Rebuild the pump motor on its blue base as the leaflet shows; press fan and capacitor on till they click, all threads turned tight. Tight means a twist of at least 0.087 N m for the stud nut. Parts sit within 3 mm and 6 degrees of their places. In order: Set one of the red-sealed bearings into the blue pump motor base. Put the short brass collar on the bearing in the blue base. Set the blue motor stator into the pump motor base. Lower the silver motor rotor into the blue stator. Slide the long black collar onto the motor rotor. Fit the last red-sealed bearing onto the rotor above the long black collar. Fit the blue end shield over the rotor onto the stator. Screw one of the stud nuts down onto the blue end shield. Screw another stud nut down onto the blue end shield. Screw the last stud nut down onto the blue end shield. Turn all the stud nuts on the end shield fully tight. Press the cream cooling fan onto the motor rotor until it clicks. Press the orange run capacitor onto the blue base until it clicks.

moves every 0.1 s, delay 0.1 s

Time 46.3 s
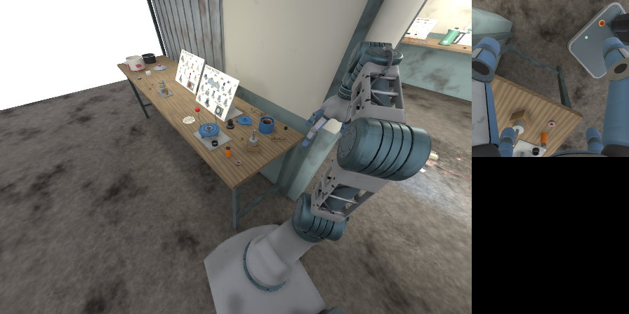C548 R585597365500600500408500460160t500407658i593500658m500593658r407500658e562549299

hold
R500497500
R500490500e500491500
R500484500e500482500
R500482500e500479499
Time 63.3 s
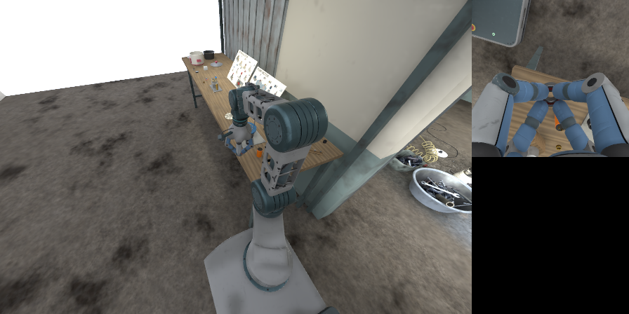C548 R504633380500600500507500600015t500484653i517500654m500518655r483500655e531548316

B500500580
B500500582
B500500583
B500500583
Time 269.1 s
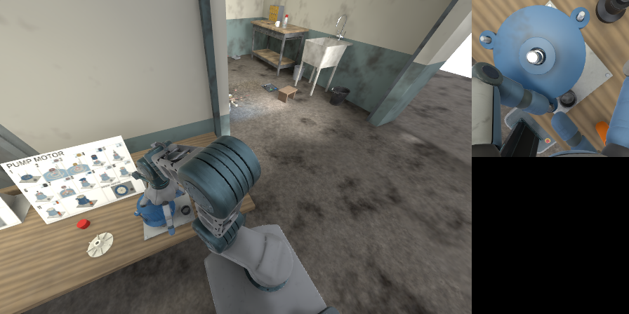C548 R429649322477597502582518554011t500485627i624500638m500515627r376500638e495549285

R500500500513444498500
R500500500513444498500
R500500500512444499500
R501500500512445499500
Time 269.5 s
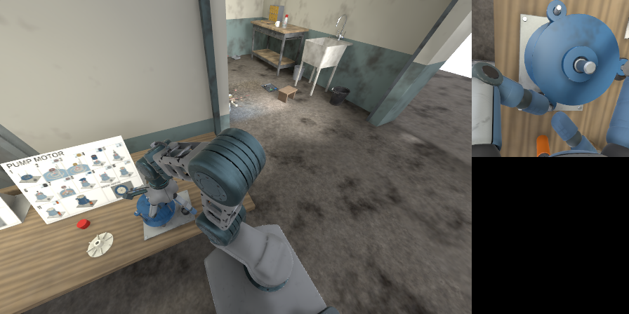C548 R428649321478597502515501599011t500485627i624500638m500515627r376500638e498549289

R501500500513445499500
R500500500513444499500
R500500500513444498500
R500500501513444498500
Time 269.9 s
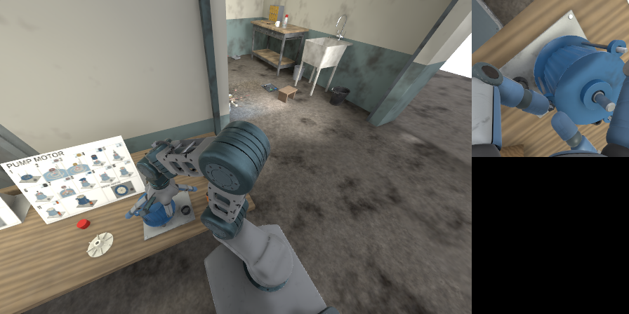C548 R429649321477597502439484578011t500485627i624500638m500515627r376500638e500549294

R499499500513444499500
R500499500512444499500
R500500500512445499500
R500500500513445499500
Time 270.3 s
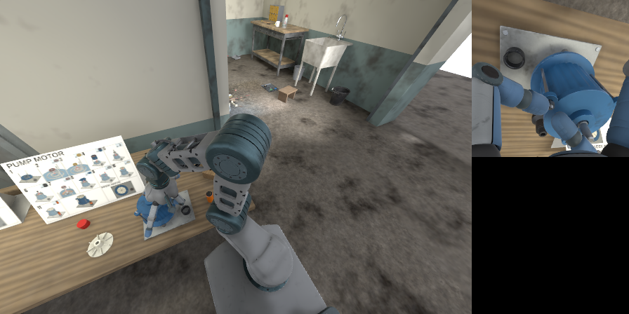C548 R429648321477597502403477505011t500485627i624500638m500515627r376500638e502549299

R500500500513444499500
R500500500513444499500
R500500501513444499500
R500500500513445498500
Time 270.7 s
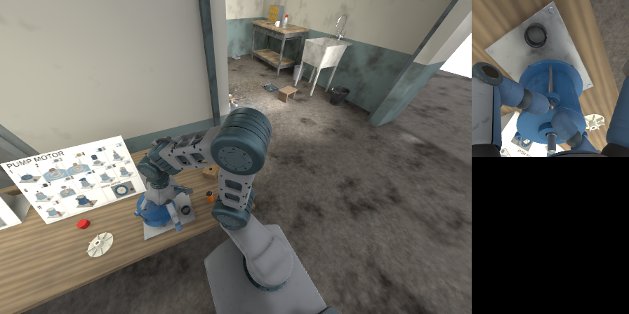C548 R428648321477597502431485429011t500485627i624500638m500515627r376500638e503549303

R501500500513445498500
R500501500513444499500
R500501500513444499500
R500501500513444499500
